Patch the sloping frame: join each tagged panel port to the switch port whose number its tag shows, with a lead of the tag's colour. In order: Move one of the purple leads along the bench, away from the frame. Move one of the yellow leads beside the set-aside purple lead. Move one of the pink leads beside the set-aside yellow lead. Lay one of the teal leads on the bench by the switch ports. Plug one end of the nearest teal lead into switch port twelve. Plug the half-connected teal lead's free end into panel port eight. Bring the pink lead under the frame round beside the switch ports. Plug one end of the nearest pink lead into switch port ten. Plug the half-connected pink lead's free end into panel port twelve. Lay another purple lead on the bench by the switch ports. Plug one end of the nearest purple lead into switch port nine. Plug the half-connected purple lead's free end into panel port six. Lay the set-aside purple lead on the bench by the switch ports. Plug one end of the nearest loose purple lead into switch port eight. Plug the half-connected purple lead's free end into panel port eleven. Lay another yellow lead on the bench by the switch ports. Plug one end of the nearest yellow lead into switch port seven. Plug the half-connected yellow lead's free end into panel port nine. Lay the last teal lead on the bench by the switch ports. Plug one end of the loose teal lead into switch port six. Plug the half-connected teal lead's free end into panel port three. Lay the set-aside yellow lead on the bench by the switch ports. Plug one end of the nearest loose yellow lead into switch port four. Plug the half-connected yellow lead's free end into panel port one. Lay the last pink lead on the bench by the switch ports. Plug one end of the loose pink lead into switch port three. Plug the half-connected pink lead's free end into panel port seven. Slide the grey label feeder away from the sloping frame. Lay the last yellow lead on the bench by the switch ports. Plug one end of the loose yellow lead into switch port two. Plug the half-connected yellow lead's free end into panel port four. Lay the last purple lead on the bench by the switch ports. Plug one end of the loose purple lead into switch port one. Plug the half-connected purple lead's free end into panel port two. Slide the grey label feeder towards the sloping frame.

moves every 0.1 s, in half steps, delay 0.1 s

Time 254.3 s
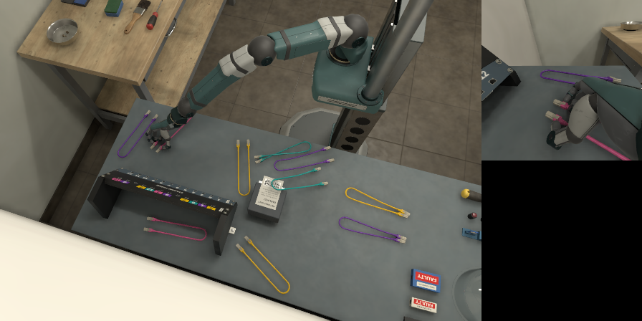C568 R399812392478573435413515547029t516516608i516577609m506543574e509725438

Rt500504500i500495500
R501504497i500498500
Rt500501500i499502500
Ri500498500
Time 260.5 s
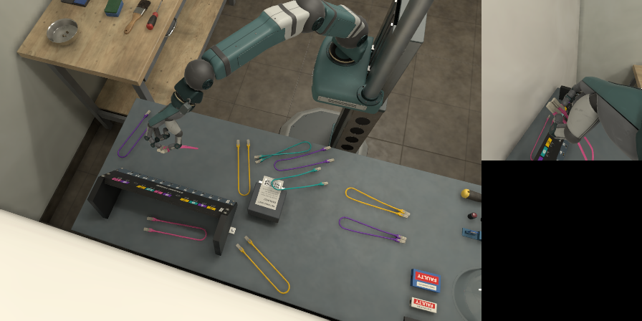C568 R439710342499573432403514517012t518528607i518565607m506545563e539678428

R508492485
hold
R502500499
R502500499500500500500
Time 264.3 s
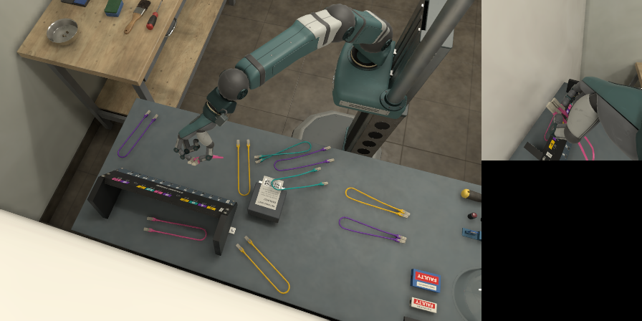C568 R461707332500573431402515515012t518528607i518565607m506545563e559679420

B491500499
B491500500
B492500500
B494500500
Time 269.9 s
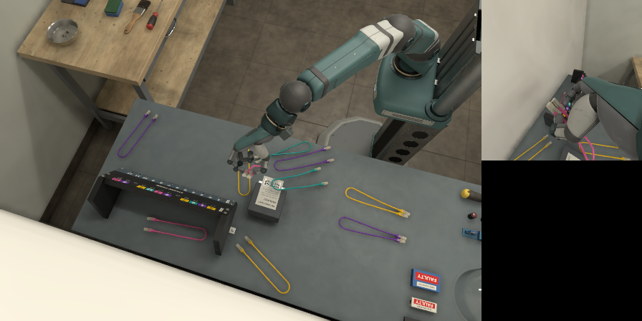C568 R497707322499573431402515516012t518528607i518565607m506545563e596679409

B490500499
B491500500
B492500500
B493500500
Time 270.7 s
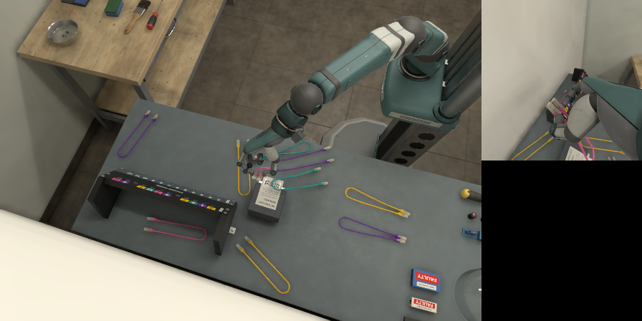C568 R503707320499573431402515517012t518528607i518565607m506545563e603679407

hold
B498500500
B495500499
B493500499
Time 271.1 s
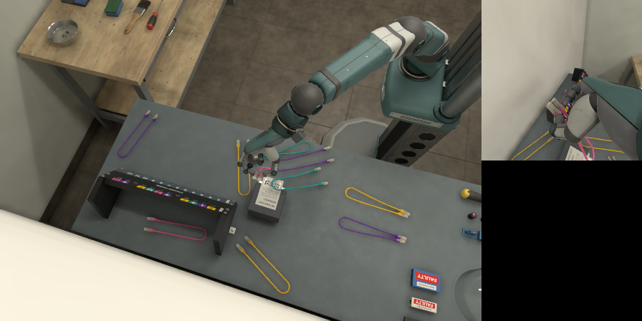C568 R504707320499573431402515517012t518528607i518565607m506545563e603679407

B492500499
B491500500
B490500500
B490500500
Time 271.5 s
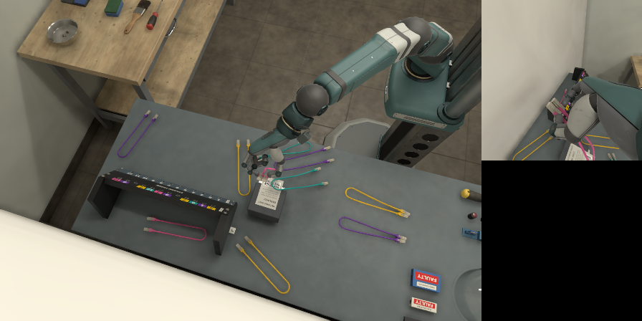C568 R507707319499573431403515517012t518528607i518565607m506545563e606679406

B490500499
B490500499
B490500499
B491500500
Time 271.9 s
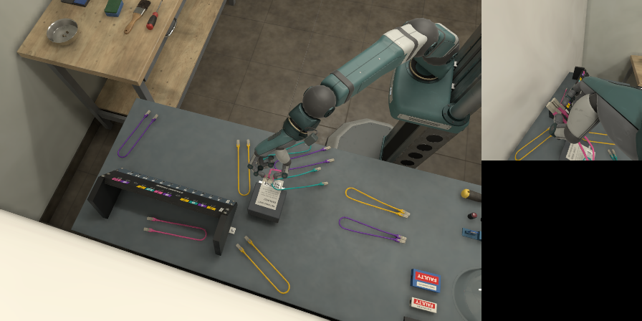C568 R511707318499573431403515517012t518528607i518565607m506545563e610679405

B492500500
B493500500
B495500500
B497500500
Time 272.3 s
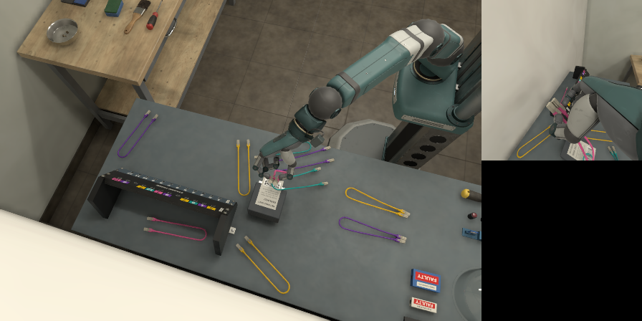C568 R514707318499573431403515517012t518528607i518565607m506545563e613679404

Ri501493496
hold
Rt499506498
hold
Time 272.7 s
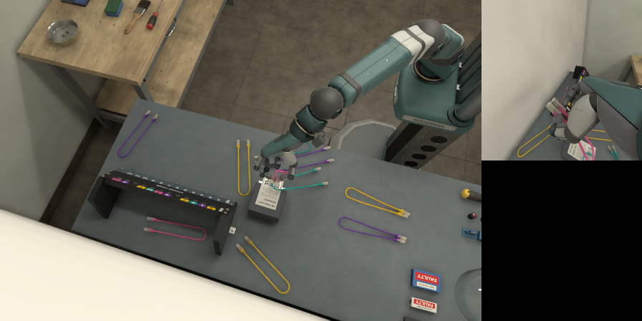C568 R514707317499573431403515517012t518528607i518565607m506545563e614679404

Ri501493497
Rt500506497
hold
hold
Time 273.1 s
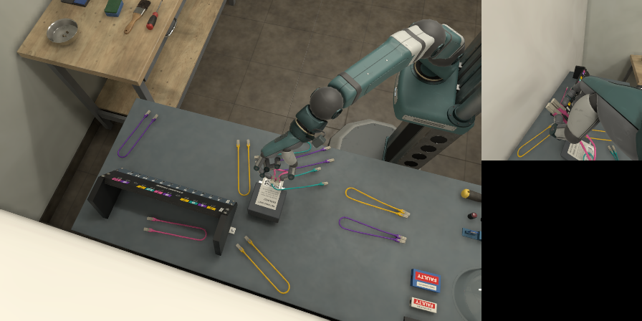C568 R514707317499573431403515517012t517528607i518564607m506545563e614679404

hold
R511506506503496501500
R525512510505494502500
R540516514509490505500
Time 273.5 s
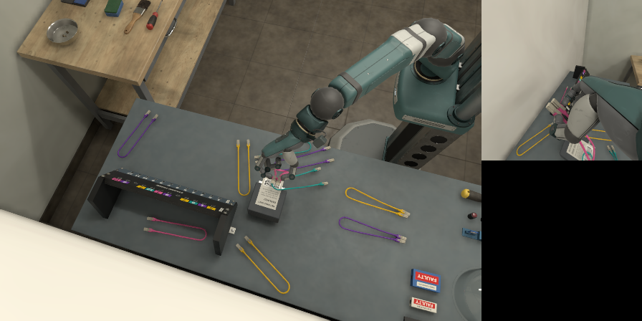C568 R515708318499573432402514516012t517528607i518564607m506545563e615678404

R553524519511486506500
R567534524516482506500
R579540527519478507500
R587544530519474509500
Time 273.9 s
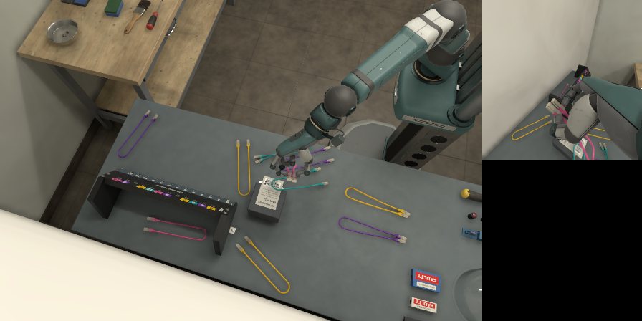C568 R527715322503579439401509506012t517528607i518564607m506545563e623669409

R592544532520474510500
R595546533522472509500
R597548532521472508500
R594550531521470508500
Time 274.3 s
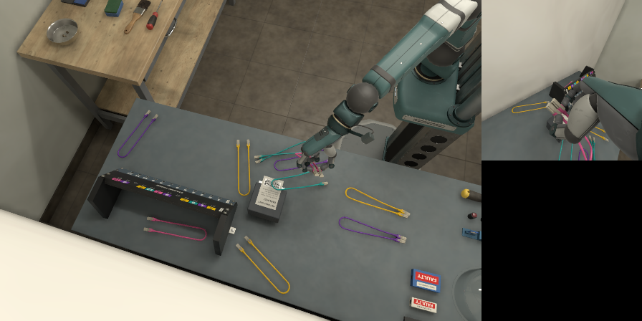C568 R547724330507588452401501487012t517528607i518564607m506545563e635660417

R594548531520470510500
R596548530520468510500
R597548532519468509500i501494498
R596548530519468509500
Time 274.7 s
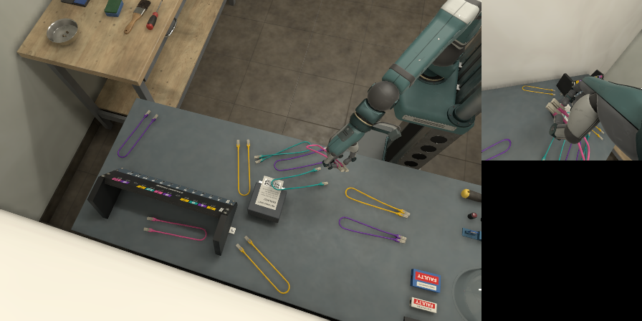C568 R566735337509594467406497466012t517528607i518564607m506545563e645655424

R596548530519468509500
R598548529518466509500
R599548531518464509500
R599550531519462511500
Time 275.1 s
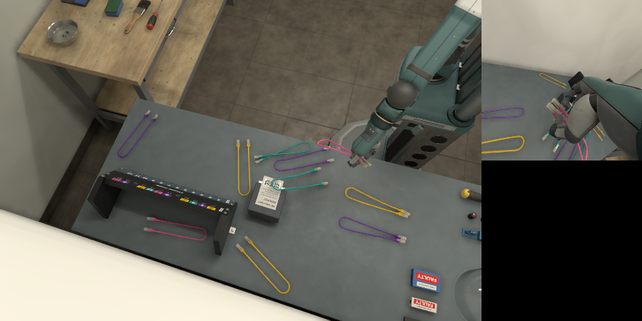C568 R586745345508598481417496444012t517528607i518564607m506545563e654652430

R597552527518462509500
R587560521513466509500
R577572513510472506500
R562584500505480502500
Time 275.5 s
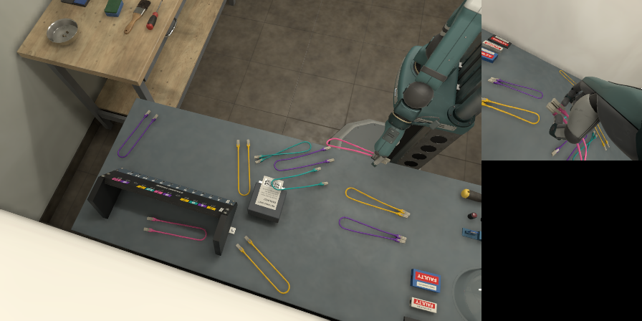C568 R602755351504600493432497426012t517528607i518564607m506545563e659651434

R549590490503486501500
R546592485502488499500
R548588484500488500500
R553582482500486500500t501507496
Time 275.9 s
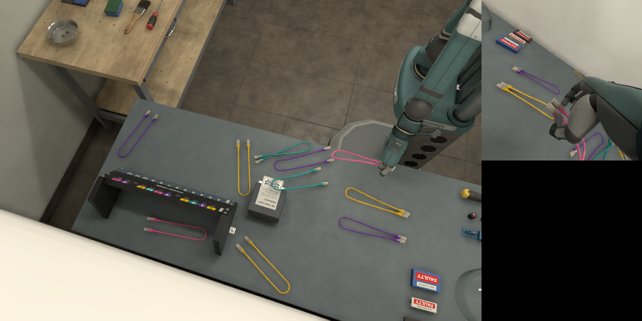C568 R614776350503600496443499418012t517528607i518564607m506545563e654653425

R558576482500484500500
R561572480500484500500
R563570479500484500500t500506497i501493497
R563568479500482500500
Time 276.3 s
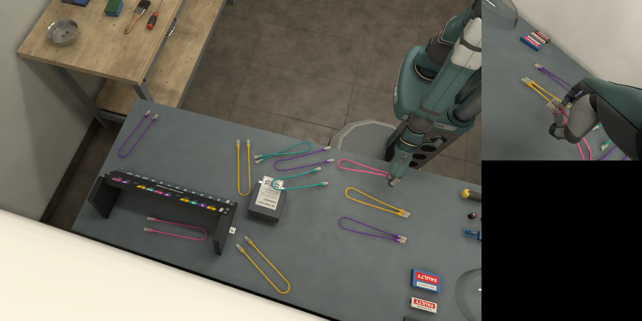C568 R626792346503600497453499412011t518528607i518565608m506545563e649658409

R561566480500484500500
R554560483499486498500
R544552486497488499500
R531542490498492501500
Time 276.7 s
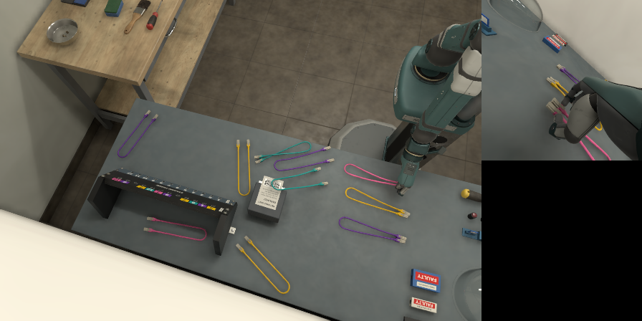C568 R636804343504600497462499407011t518528607i518565608m506545563e649667394

R523534493500494500500
R517528494500496500500
R514524496500496500500
R508514498
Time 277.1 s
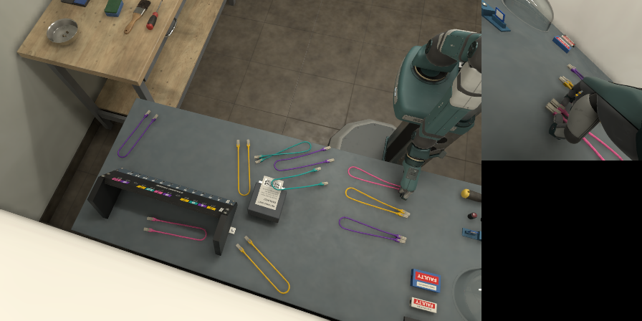C568 R641812341504600497467498406011t518528607i518565608m506545563e649673386

hold
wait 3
R500500500
hold
hold
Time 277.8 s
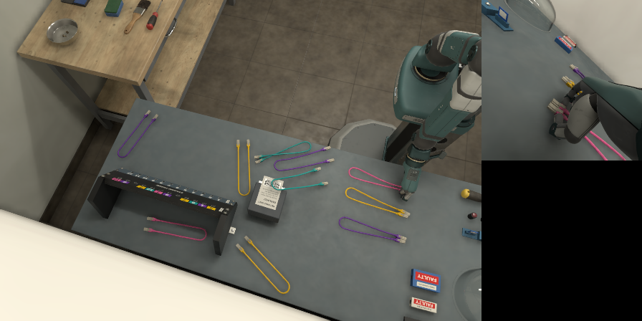C568 R642813341504600497468498405011t517529606i517565608m506545563e649674385

hold
R500500500
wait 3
Rt500504498i501494497
Rt500502499i500498499
R498502501t500499500i500501500
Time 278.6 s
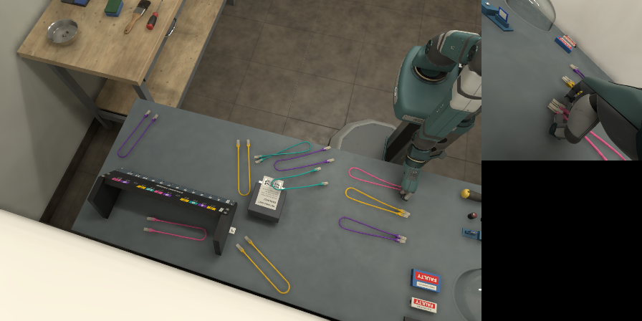C568 R642813341504600497468498405011t517529606i517565608m506545563e649674385

Rt500497500i500503500
Rt499494501i499505500
Rt499492501i499507500m500499505
Rt499495500i499505500m500498507
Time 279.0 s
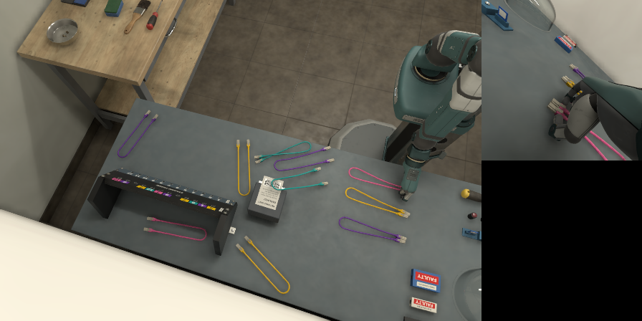C568 R642813341504600497468498405015t517526606i517568608m506545563e649675385

Ri500502500m500499509
R500498500
R496486502500502500500t500501500m500500505
R493472503m500500503
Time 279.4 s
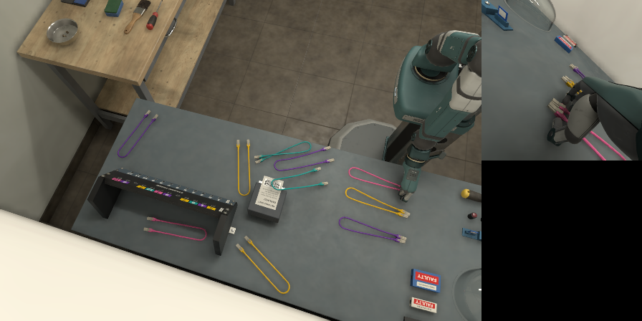C568 R642813341504600497468498405022t516521606i517572608m506543571e649675385

R497452504
R502440499
R505442497
R504456500500498500500
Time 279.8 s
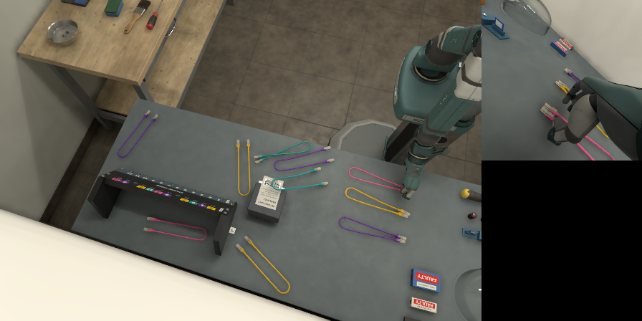C568 R641805341504600497467498406021t516522606i517572608m506543574e651667393

R504474498
hold
hold
R500500500
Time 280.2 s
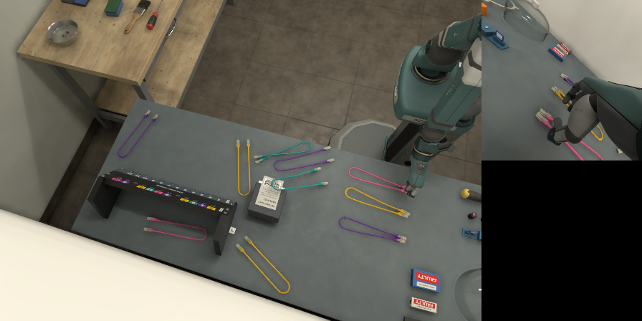C568 R642798341504600497468498405021t516522606i517572608m506543574e653663399

hold
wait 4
R499500503
hold
hold
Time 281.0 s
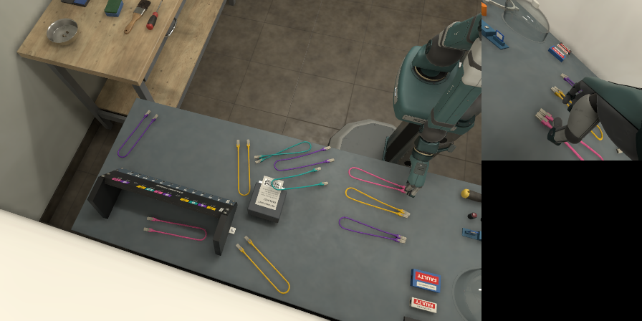C568 R642798341504600497468498405021t516522606i517572608m506543574e653663399

hold
B502500500
B509500500
B520500501
B533500501
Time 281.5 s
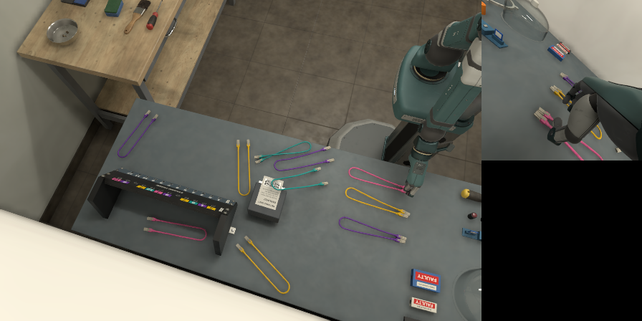C568 R640798342504600497468498405021t516522606i517572608m506543574e652663399

B544500501
B553500501
B559500502
B564500502
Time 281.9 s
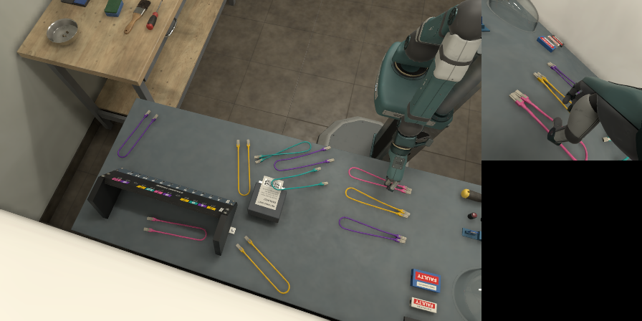C568 R622798348504600497468498405021t516522606i517572608m506543574e636663404

B568500502
B569500502
B568500502
B565500502
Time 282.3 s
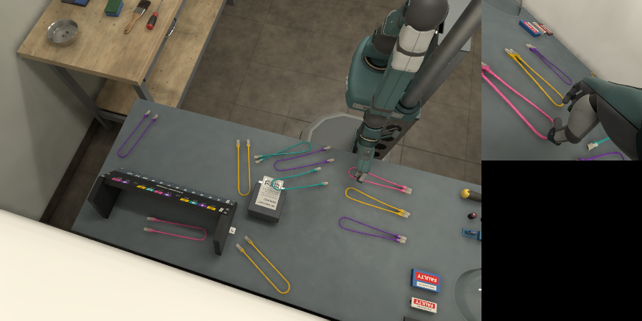C568 R596798356504600497468498405021t516522606i517572608m506543574e610663413

B560500502
B553500502
B544500502
B534500501
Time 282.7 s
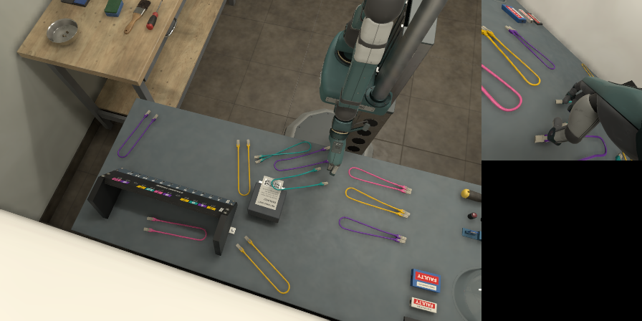C568 R573798363504600497469498405021t516522606i517572608m506543574e586663420

B522500501
B510500500
hold
hold
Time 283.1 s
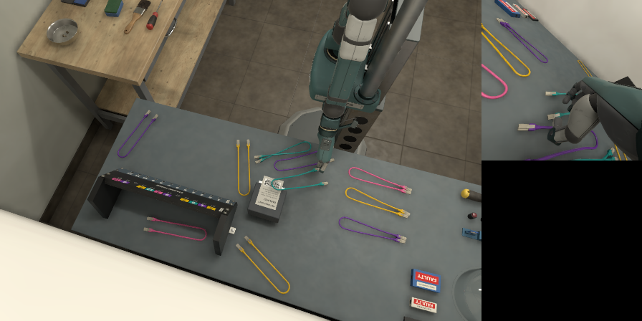C568 R566798366504600497469498405021t516522606i517572608m506543574e576663423

R497502495503494505500t499491504i498509505 B500500500
R491504491502486510500t499487512i498518516
R488508484504478518500t499480517i499522517
R485510478507470523500t500484513i500515511
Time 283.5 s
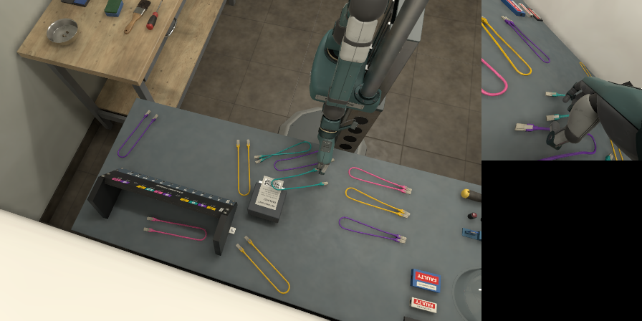C568 R565799364499600498476498403037t516513614i515585619m506543574e576664422

R480512472507462530500t500488507i501506503
R477514469508458532500
R478512473507460530500
R483510477507466525500
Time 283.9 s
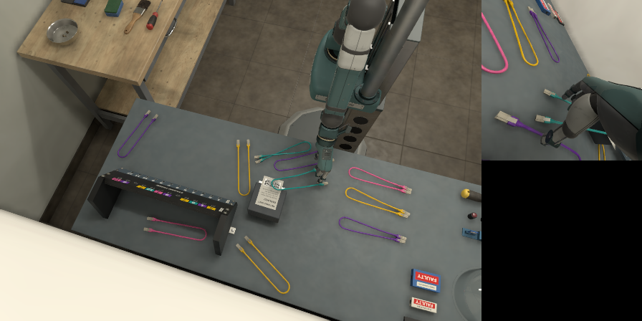C568 R560802358478598501503501400057t516498625i515596625m506543574e575667418

R487508482505474520500
R490506489504482514500
R495502494
R499500498
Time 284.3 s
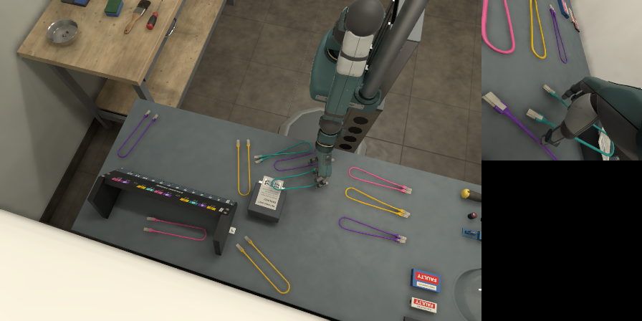C568 R557803355467594500519506402057t516498625i515596625m506543574e574669415

R500500500498500501500
hold
hold
R509500500500494504500t500498500i500502500
